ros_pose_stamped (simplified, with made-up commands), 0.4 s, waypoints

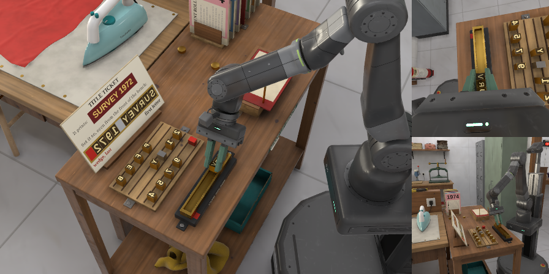R 509 24 70, 21 49 -85, 85 -51 -8, 20. Base. Camera 533 725 1124, -1 -60 -80, -100 2 -1
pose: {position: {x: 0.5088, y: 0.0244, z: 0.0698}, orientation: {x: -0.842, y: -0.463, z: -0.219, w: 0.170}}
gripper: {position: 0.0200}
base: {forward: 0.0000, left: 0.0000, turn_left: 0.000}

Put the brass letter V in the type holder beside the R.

pose: {position: {x: 0.5092, y: 0.0238, z: 0.0658}, orientation: {x: -0.842, y: -0.463, z: -0.219, w: 0.170}}
gripper: {position: 0.0122}
base: {forward: 0.0000, left: 0.0001, turn_left: 0.000}
